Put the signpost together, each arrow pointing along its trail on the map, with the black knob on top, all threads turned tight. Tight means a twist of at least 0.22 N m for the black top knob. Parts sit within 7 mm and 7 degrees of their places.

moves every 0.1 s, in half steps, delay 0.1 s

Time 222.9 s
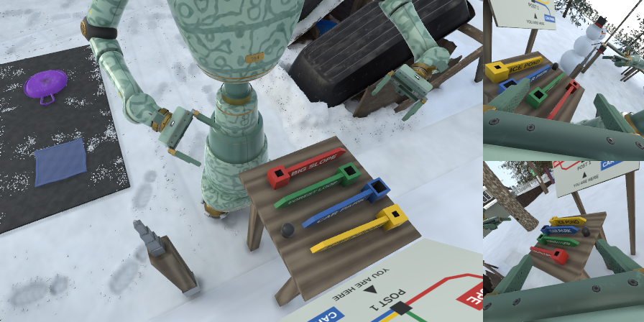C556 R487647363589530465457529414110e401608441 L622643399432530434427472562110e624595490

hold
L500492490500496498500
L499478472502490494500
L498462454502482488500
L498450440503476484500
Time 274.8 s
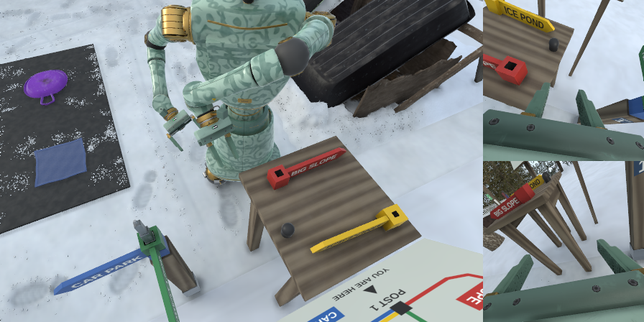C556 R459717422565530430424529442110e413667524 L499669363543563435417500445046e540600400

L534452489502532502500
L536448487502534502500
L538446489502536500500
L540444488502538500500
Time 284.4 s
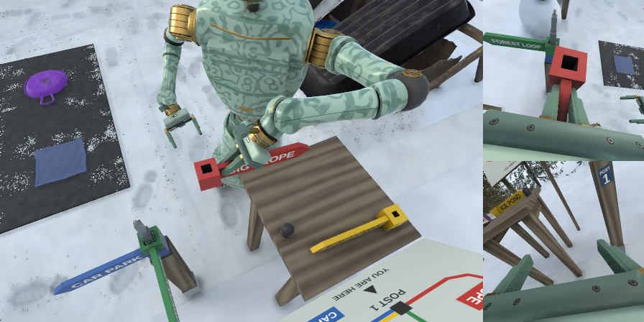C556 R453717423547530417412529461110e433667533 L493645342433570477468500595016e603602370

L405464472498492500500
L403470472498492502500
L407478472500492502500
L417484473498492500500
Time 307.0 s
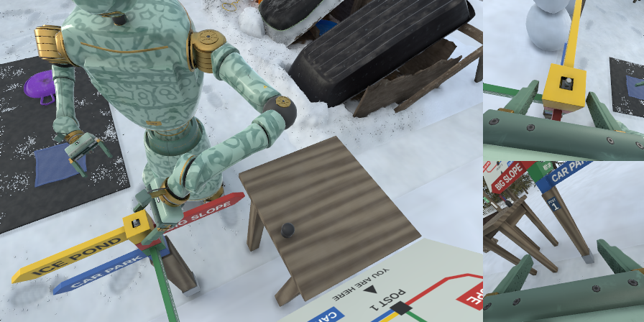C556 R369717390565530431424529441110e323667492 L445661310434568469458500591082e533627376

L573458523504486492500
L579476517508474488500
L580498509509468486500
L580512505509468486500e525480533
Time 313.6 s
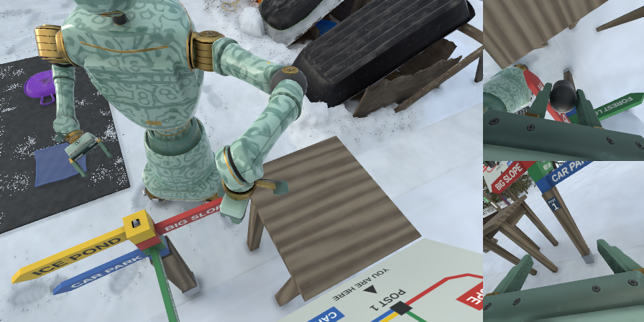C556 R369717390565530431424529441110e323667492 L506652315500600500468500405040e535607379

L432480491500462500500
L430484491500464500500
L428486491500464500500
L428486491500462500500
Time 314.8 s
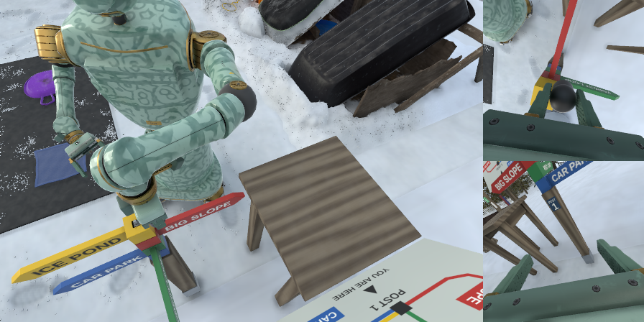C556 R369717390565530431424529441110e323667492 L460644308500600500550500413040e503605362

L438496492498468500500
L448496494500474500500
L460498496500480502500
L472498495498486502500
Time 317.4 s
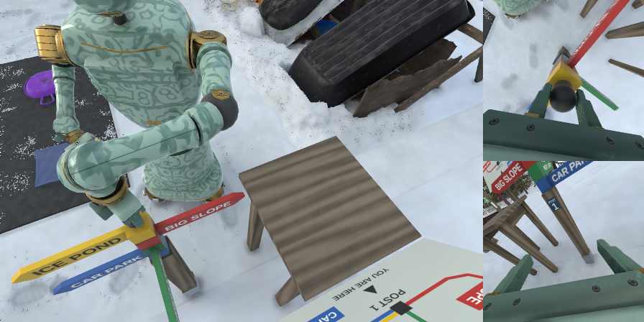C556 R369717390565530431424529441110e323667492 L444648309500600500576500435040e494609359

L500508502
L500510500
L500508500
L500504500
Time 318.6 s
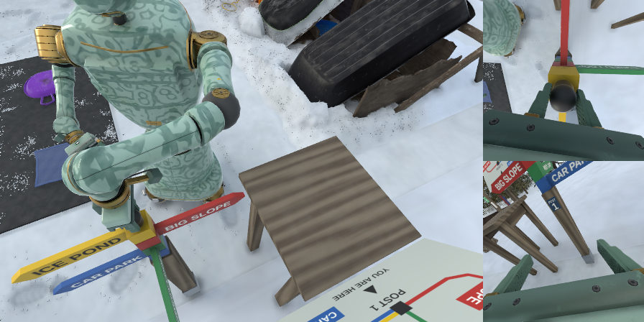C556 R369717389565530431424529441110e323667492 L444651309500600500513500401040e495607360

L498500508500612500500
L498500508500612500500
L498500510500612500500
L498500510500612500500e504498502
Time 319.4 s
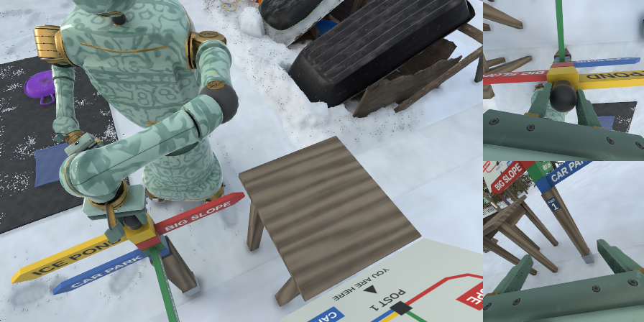C556 R369717389565530431424529442110e323667492 L444651308500600499400500496040e494603361

L505500514502610500500
L507500514502612500500
L509500514502610500500
L508500512502610498500
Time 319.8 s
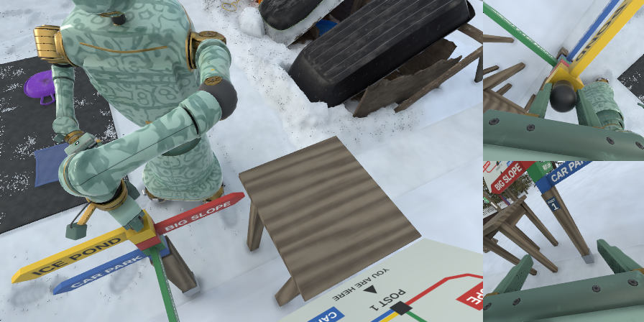C556 R369717389565530431424529442110e323667492 L443651308499600499430500571040e494600361

L510502512502610498500
L510502510500610498500
L512502508500610498500
L512502508500610498500
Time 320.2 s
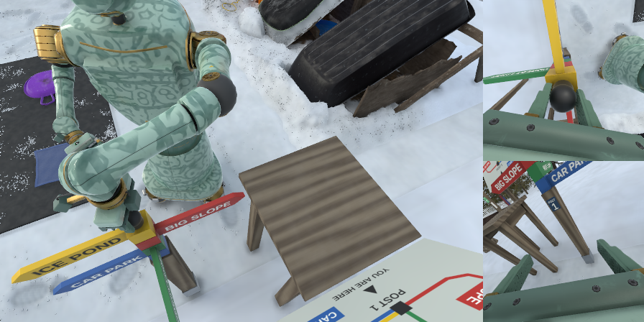C556 R369717389565530431424529441110e323667492 L443651309499600500505500600040e494598362

L512502506500608498500
L512502504500610498500
L512502504500610500500
L510502502500604500500
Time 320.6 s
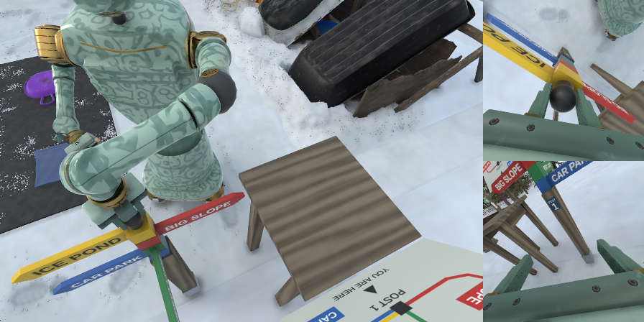C556 R369717390565530431424529441110e323667492 L443651309499600500577500564040e493597362

L510502502498564500500
L508502500498524500500
hold
hold
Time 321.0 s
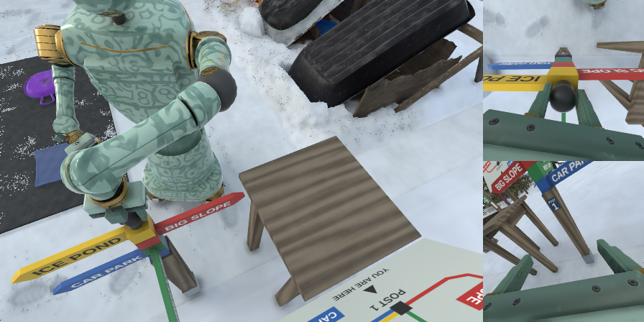C556 R369717390565530431424529441110e323667492 L443651310500600500598500520040e494596362

L506500500500452500513
L506500498500406500500
L502498498500390500500
L498498500500388500500e500514494
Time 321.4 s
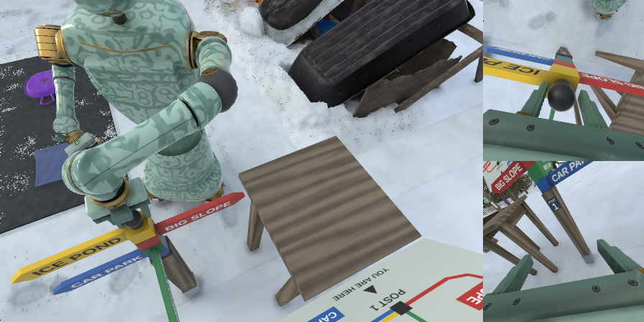C556 R369717390565530431424529441110e323667492 L444651309500600500591500541053e494596362

L496498500500388500500
L498498498500388500500
L498496498500388500500
L498498500500390498500
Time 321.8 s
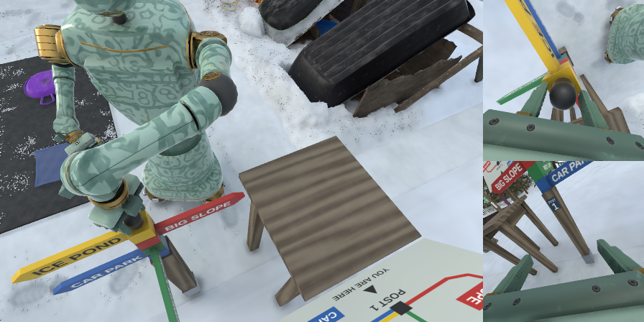C556 R369717390565530431424529441110e323667492 L444651309500600500520500598053e493599362

L500498500500390498500
L498498500500388500500
L500498500498388500500
L500500502500390500500
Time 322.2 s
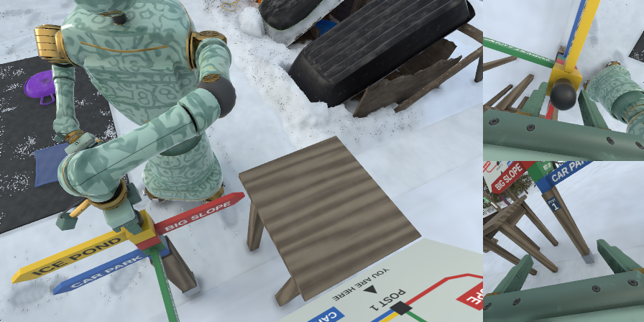C556 R369717390565530431424529441110e323667492 L443651309500600500441500581053e493600361

L500500502500388500500
L500500500500386500500
L500498500500390500500
L500498500500390500500
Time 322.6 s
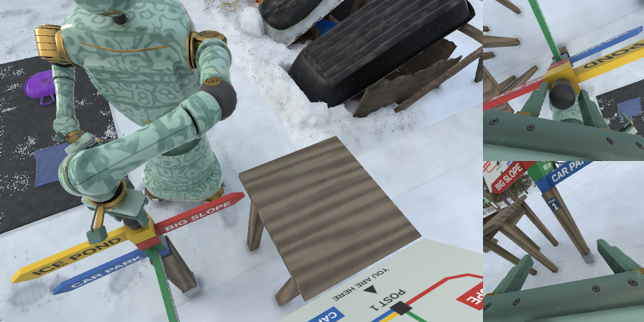C556 R369717390565530431424529441110e323667492 L443651309500600500401500510053e493602361

L502498500500388498500
L500500502500388500500
L500500502500388500500e502518496
L500498500500390500500
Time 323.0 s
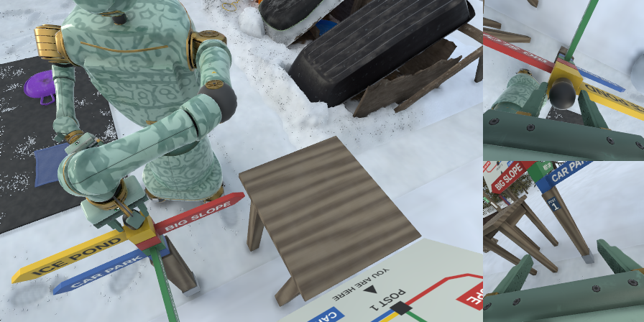C556 R369717390565530431424529441110e323667492 L443651309500600500426500433053e494603360

L500500502500388500500
L500500502500388500500
L500500502500388500500
L500500500502388500500
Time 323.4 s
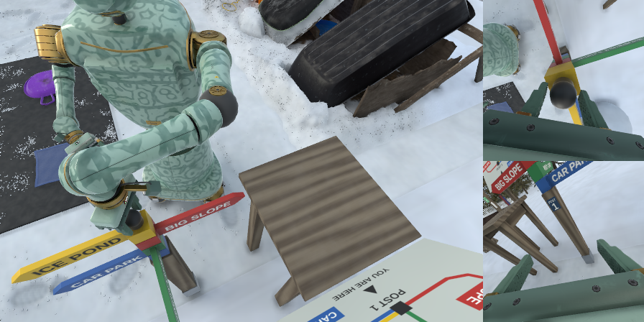C556 R369717390565530431424529441110e323667492 L443651309500600500499500400053e494607360

L500498500502390500500
L500498502500404500483
L500500502500480500500
L500498500500560500500
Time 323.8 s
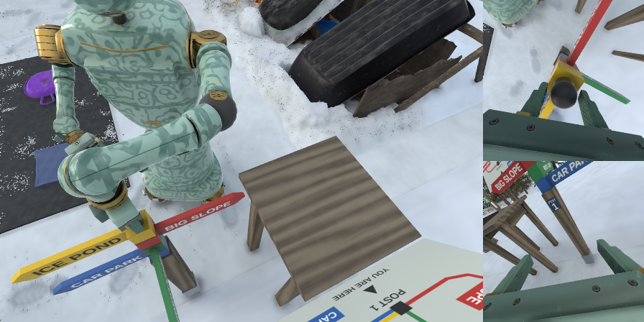C556 R369717390565530431424529441110e323667492 L443651309500600500571500429048e493609359

L500498502500600500500
L500498502500606500500
L500498500500606500494
L500498500500608500500
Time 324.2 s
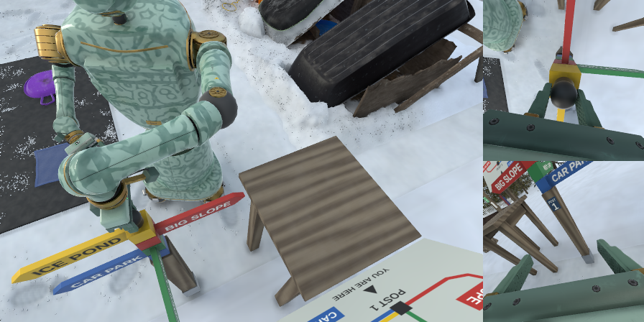C556 R369717390565530431424529441110e323667492 L443651309500600500529500404040e494607360

L500498500500608500500
L500498500500606500500e500494502
L500498498500606500500
L500498498500606500500
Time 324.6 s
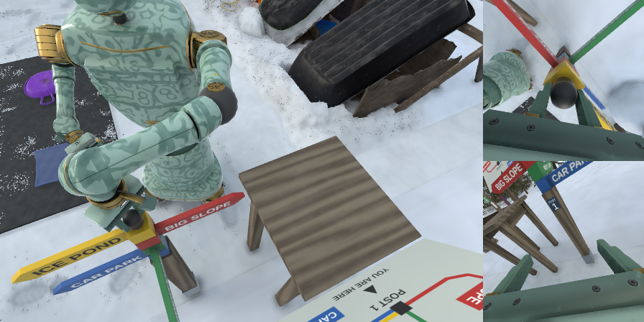C556 R369717390565530431424529441110e323667492 L443651309500600500443500418040e494605360

L500498498500606500500
L500498498498606500500
L500498498498606500500
L498498496500606502500
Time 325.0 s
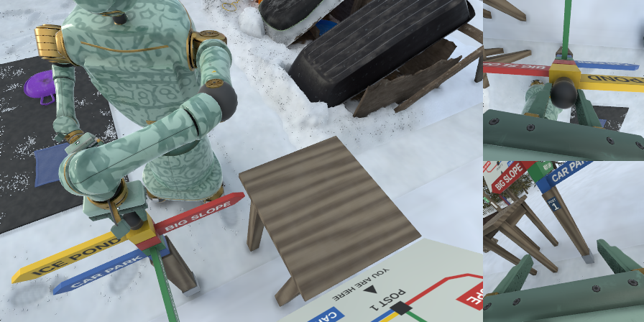C556 R369717390565530431424529441110e323667492 L443651309500600500401500483040e494602361

L498498496500608502500
L498498496498606502500
L496498498498606502500
L496498498500606502500
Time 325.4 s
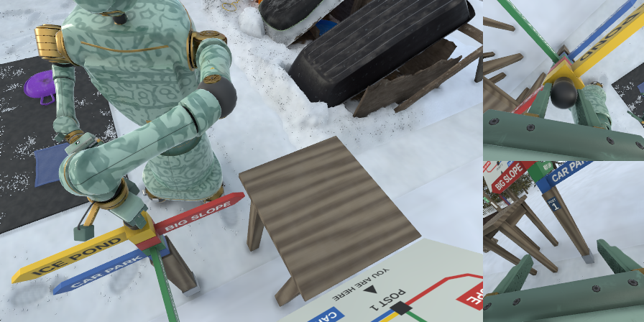C556 R369717390565530431424529441110e323667492 L444651309501600501419500558040e493600361

L496498498500606502500
L496498498500606502500
L496498498500608502500
L494498500500608502500
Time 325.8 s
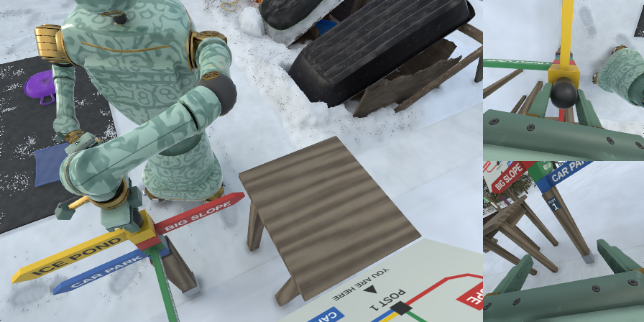C556 R369717390565530431424529441110e323667492 L444651309501600500475500597040e493598362

L494498500500608502500
L494498500500608502500
L494498500500608500500
L496498502500606500500
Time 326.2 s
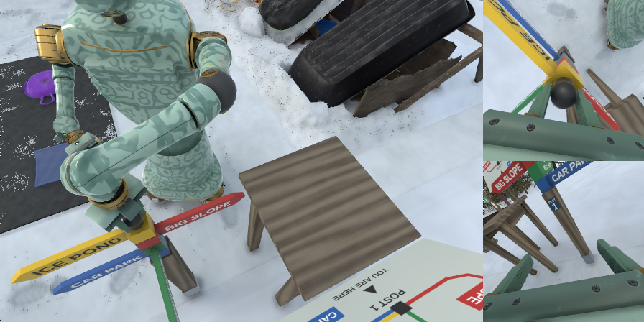C556 R369717390565530431424529441110e323667492 L444651308500600500560500580040e493597362

L496498502502606500500
L496498502502598500500
L496498502500564500500
L496498502500524500500
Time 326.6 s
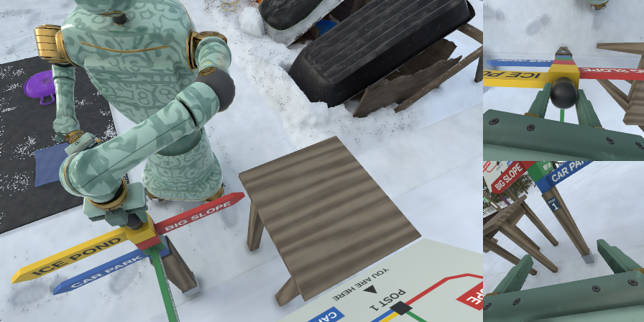C556 R369717390565530431424529441110e323667492 L444651308500600500599500515040e492596362

hold
hold
L498498502500454500513
L498498504500408500500e504508498
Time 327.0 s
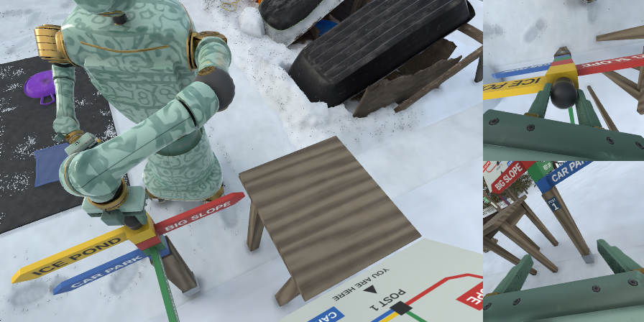C556 R369717390565530431424529441110e323667492 L444651308500600500600500504040e492596362

L498498504500390500500
L500498502500390500500
L500498500500392500500
L500500500500392500500
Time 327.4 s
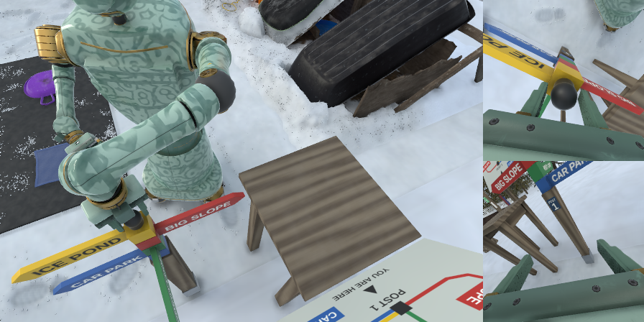C556 R369717390565530430424529441110e323667492 L443651309500600500578500563053e493597362

L500500502500390500500
L500498502500392500500
L500498502500390500500
L500498500500392500500
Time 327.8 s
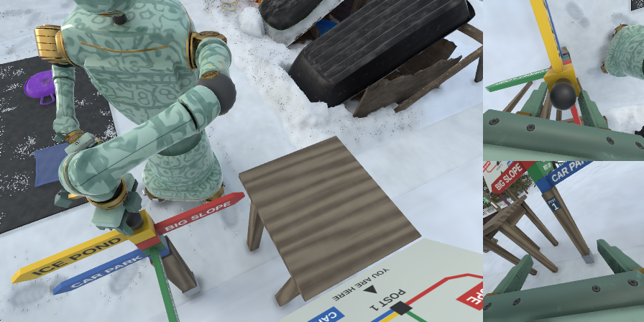C556 R369717390565530431424529441110e323667492 L443651309500600500497500600053e493598362

L500500500500390500500e502514496
L502500502500392500500
L502500502500392500500
L500498502500392498500
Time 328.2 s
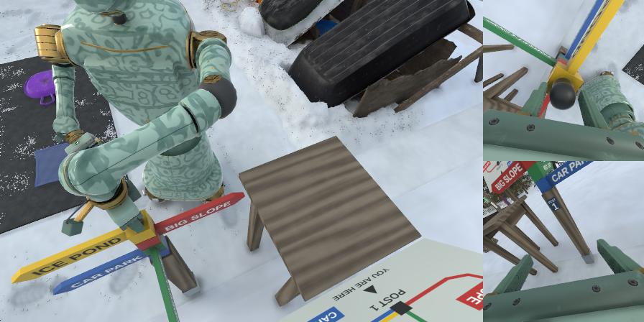C556 R369717390565530431424529441110e323667492 L443651309499600500425499567053e494600361

L500500500500390498500
L500498500500392500500
L500498502500390500500
L500500502500392500500
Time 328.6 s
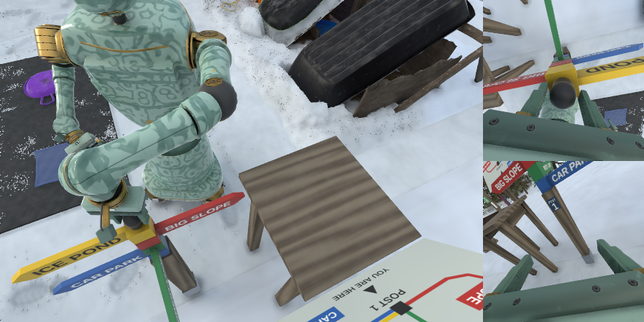C556 R369717390565530431424529441110e323667492 L443651309500600500400500491053e494602361

L498500500500392500500
L500500500500392500500
L500498502500392500500
L500498502500390500500e500516496
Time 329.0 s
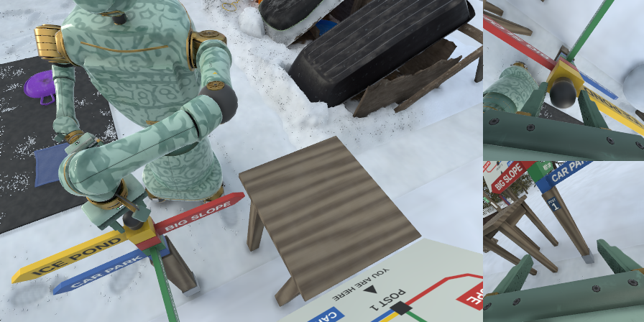C556 R369717390565530431424529441110e323667492 L443651309500600500438500422053e494604360

L500500500500392500500
L500500500500392500500
L500500502502390500500
L500498502502392500500
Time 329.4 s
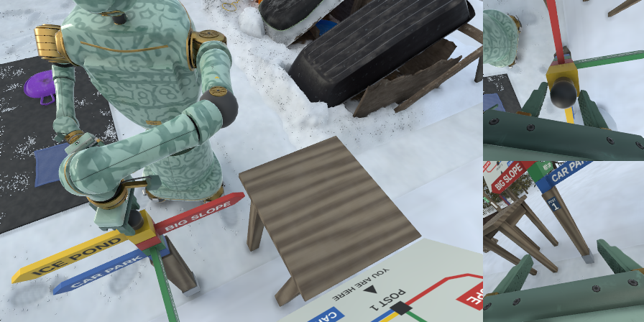C556 R369717390565530431424529441110e323667492 L443651309500600500515500401053e494607360

L500498502500392500500
L500500500500408500482
L502500500500482500500
L500500500500564500500
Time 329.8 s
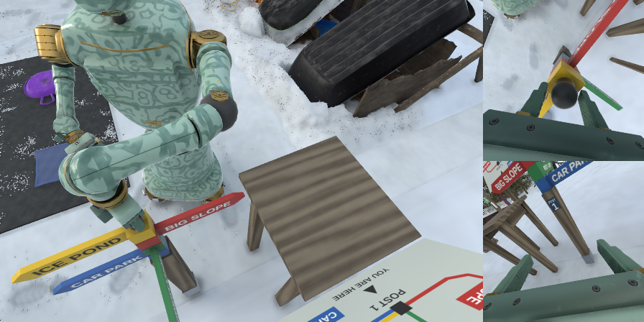C556 R369717390565530431424529441110e323667492 L443651309499600500579500439052e494610359

L500498502500606500500
L500498502500612500500
L500498502500612500494
L500500502500612500500
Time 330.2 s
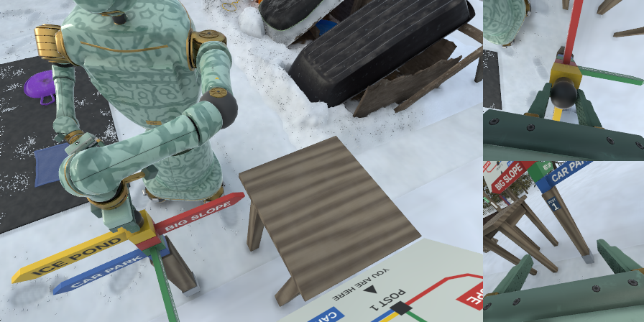C556 R369717390565530431424529441110e323667492 L443651309500600500529500404041e494607360

L500500502500612500500e502496502
L500500502500612500500
L500500500500612500500
L500500500498612500500
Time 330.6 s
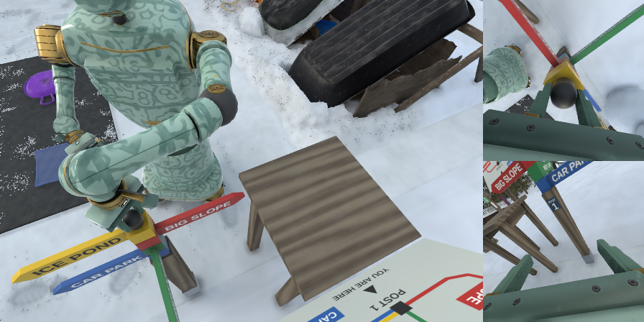C556 R369717390565530431424529441110e323667492 L443651309500600501448500415041e494605360

L500500500498612500500
L500500500500610500500
L500500500500610502500
L498500500500610502500
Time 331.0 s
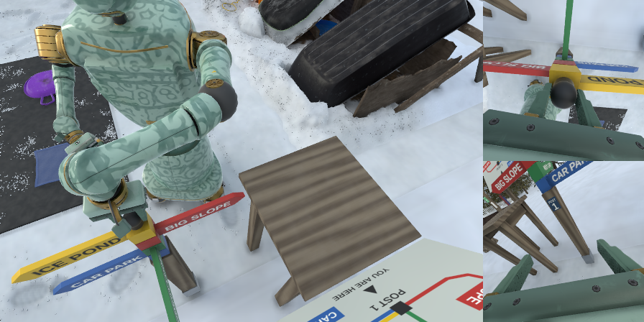C556 R369717390565530431424529441110e323667492 L443651309500600500402500481041e494602361

L498500500500610502500
L498500500500612502500
L498500500500612502500
L498500500500612502500
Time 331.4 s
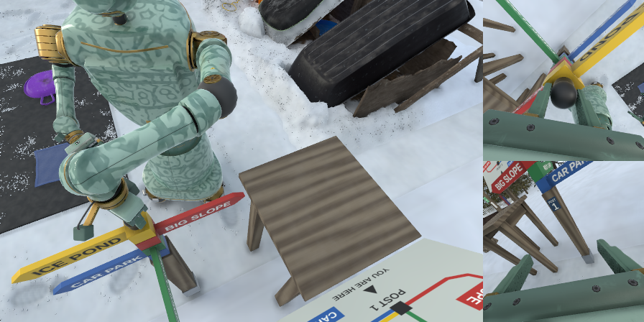C556 R369717390565530431424529441110e323667492 L444651309500600500414500551041e493600361

L498500500500612502500
L498500500500612502500
L498500502502610500500
L496500502502612500500
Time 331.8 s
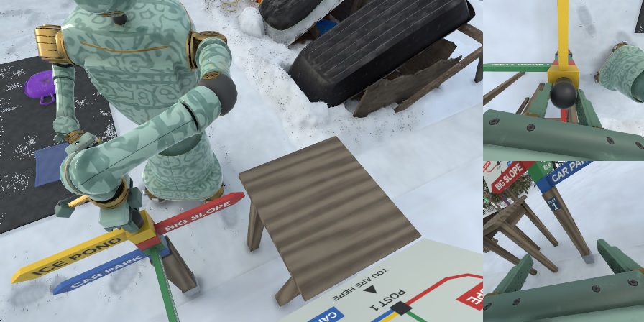C556 R369717390565530431424529441110e323667492 L444651309500600500490500600041e493598362

L496500502502614500500
L496500502502612500500
L498500502502612500500
L498500502502604500500
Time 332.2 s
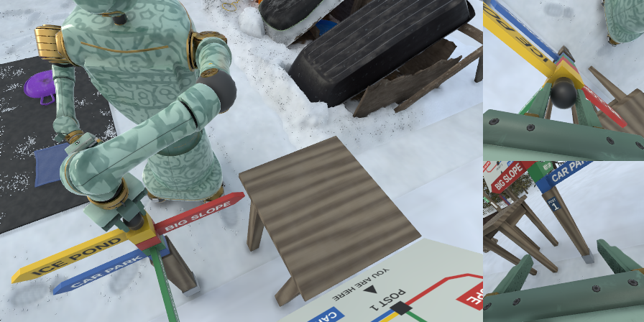C556 R369717390565530431424529441110e323667492 L444651309500600499559500580041e493597362

L498500502502566500500
hold
hold
hold
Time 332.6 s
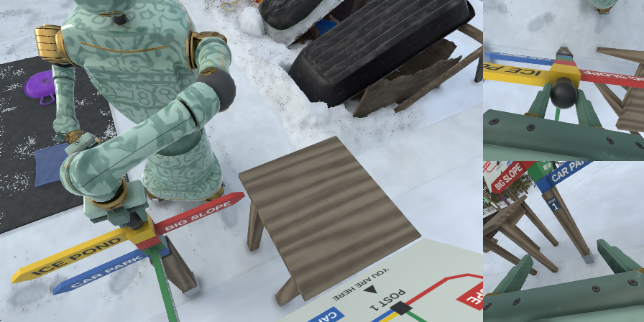C556 R369717390565530431424529441110e323667492 L444651308500600500594500533041e493596362

L498500504500454500513
L498500504500408500500
L498500502500388500500
L500498500500388500500e500514494
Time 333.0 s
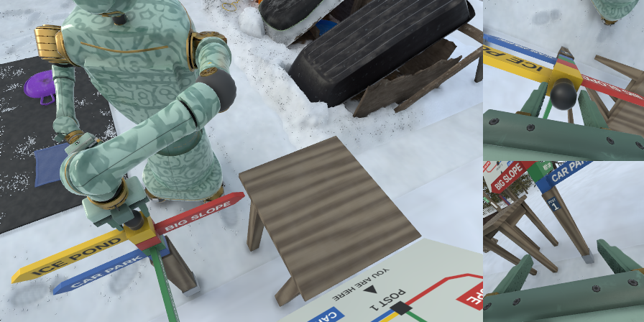C556 R369717390565530431424529441110e323667492 L443651309500600500579500561054e493596362

L500498502502388500500
L502500502500390500500
L500500500500390500500
L500500500500388500500
